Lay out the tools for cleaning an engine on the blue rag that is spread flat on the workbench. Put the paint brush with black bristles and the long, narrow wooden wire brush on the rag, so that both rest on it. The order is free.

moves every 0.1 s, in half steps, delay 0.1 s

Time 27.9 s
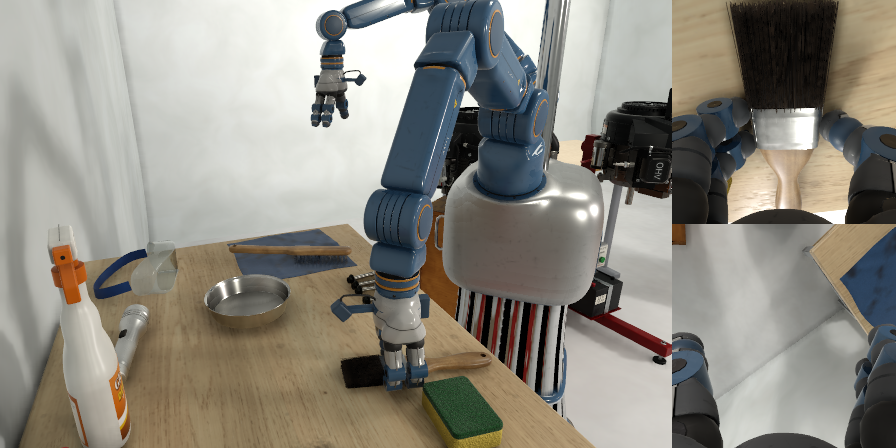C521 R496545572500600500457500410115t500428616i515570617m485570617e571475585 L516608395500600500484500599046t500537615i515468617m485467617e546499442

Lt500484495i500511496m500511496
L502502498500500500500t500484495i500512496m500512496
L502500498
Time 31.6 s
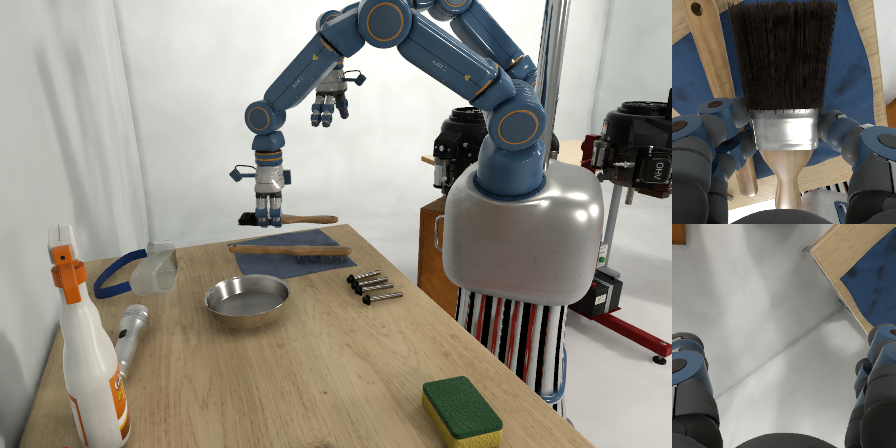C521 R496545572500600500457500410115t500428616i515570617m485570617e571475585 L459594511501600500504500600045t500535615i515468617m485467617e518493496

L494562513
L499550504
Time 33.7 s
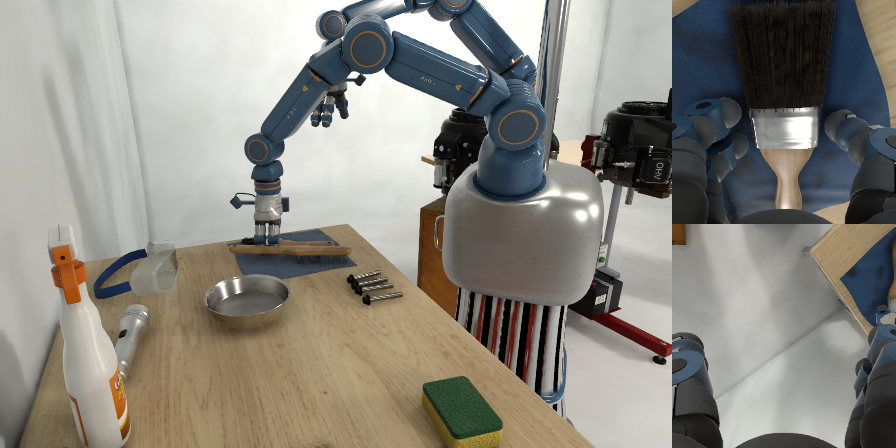C521 R496545572500600500457500410115t500428616i515570617m485570617e571475585 L458607513500600500505500600059t500542615i515460617m485460617e514500498

L502422500e524456487
L504406499e532448483
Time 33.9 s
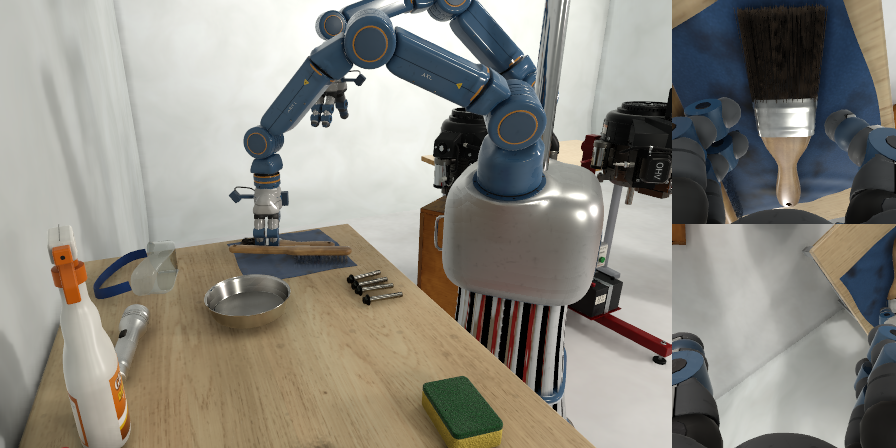C521 R496545572500600500457500410115t500428616i515570617m485570617e571475585 L458600513500600500505500600060t500542615i515460617m485460617e517495497

L516402496
L531408492
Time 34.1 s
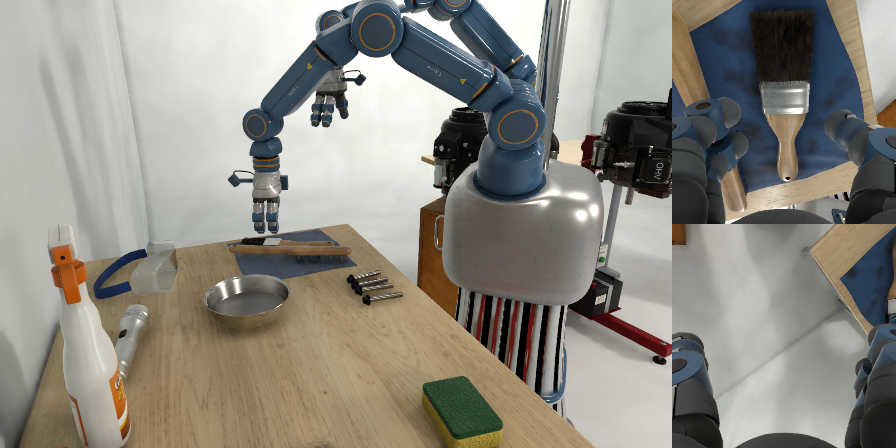C521 R496545572500600500457500410115t500428616i515570617m485570617e571475585 L459589513500600500505500600060t500542615i515460617m485460617e521488495

L552424483
L569442476
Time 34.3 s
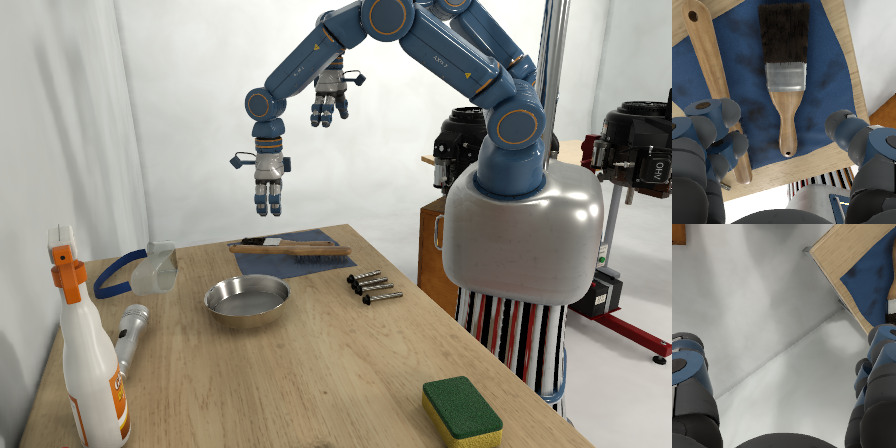C521 R496545572500600500457500410115t500428616i515570617m485570617e571475585 L463580512500600500505500600060t500542615i515460617m485460617e527481493

L571462476
L562478479
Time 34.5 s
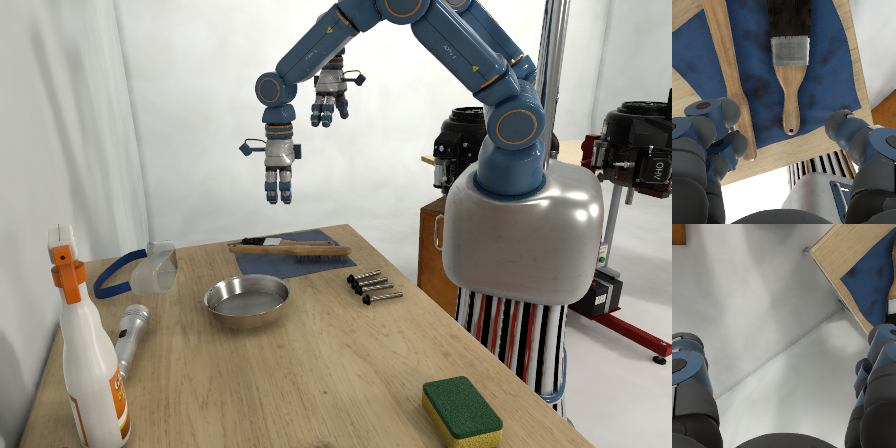C521 R496545572500600500457500410115t500428616i515570617m485570617e571475585 L471574509500600500505500600060t500542615i515460617m485460617e534475490

L537490489
hold
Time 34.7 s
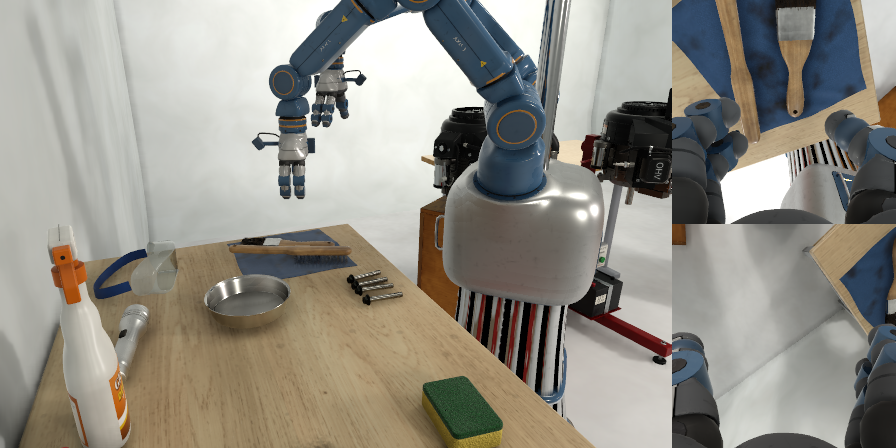C521 R496545572500600500457500410115t500428616i515570617m485570617e571475585 L477572507500600500505500600060t500542615i515460617m485460617e537473489

hold
hold
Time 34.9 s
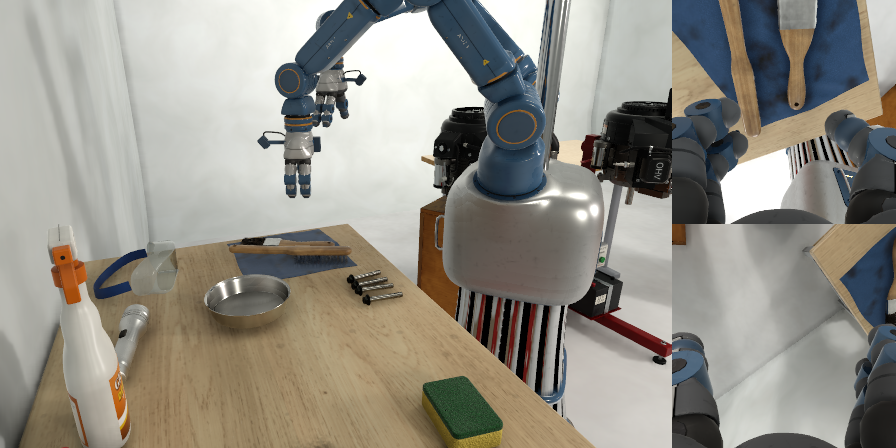C521 R496545572500600500457500410115t500428616i515570617m485570617e571475585 L477572507500600500505500600060t500542615i515460617m485460617e537473489

hold
hold
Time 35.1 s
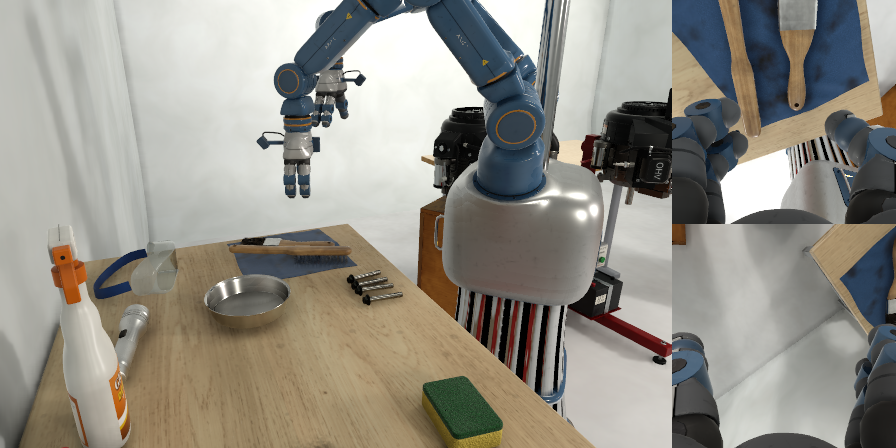C521 R496545572500600500457500410115t500428616i515570617m485570617e571475585 L477572507500600500505500600060t500542615i515460617m485460617e537473489

hold
hold
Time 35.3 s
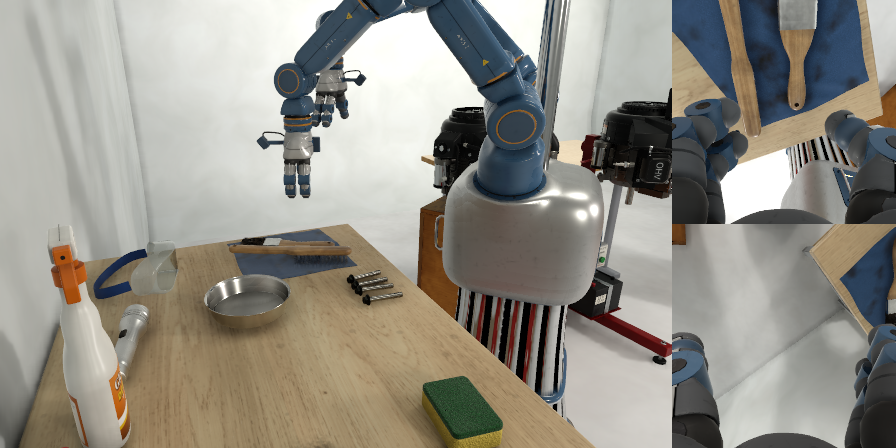C521 R496545572500600500457500410115t500428616i515570617m485570617e571475585 L477572507500600500505500600060t500542615i515460617m485460617e537473489

hold
hold
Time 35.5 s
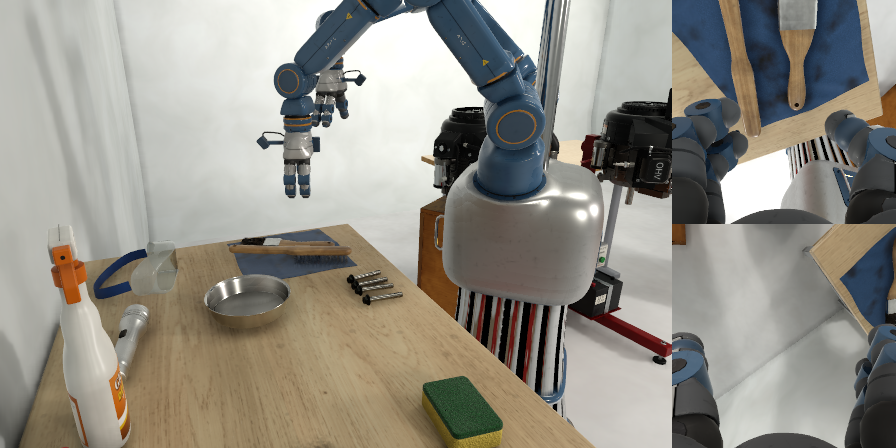C521 R496545572500600500457500410115t500428616i515570617m485570617e571475585 L477572507500600500505500600060t500542615i515460617m485460617e537473489

hold
hold
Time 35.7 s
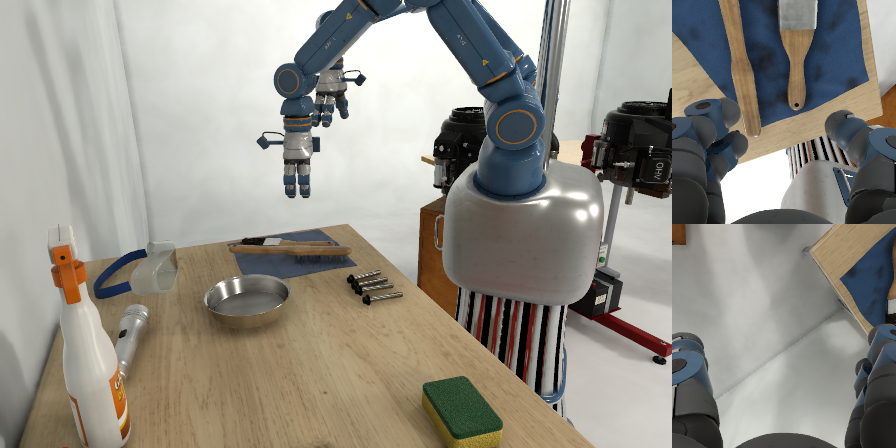C521 R496545572500600500457500410115t500428616i515570617m485570617e571475585 L477572507500600500505500600060t500542615i515460617m485460617e537473489

hold
hold
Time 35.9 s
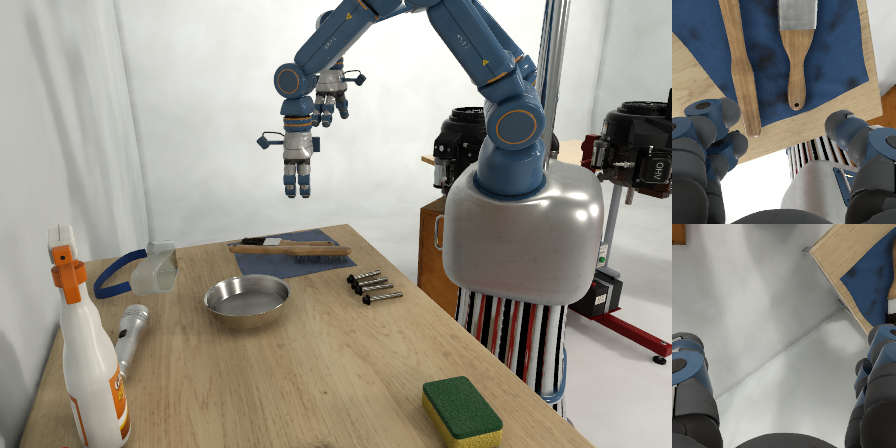C521 R496545572500600500457500410115t500428616i515570617m485570617e571475585 L477572507500600500505500600060t500542615i515460617m485460617e537473489

done
